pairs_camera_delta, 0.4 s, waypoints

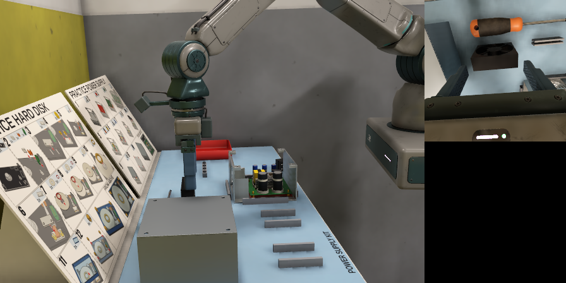R -42 66 841, 3 97 24, -3 -24 97, 92. Base. Camera 369, -3 -97 -24

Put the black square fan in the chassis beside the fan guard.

position x=+1 y=+24 z=+6 rotation rx=+0.0 ry=+0.1 rz=+0.0 | base forward=+0 left=+0 turn_left=+0.0
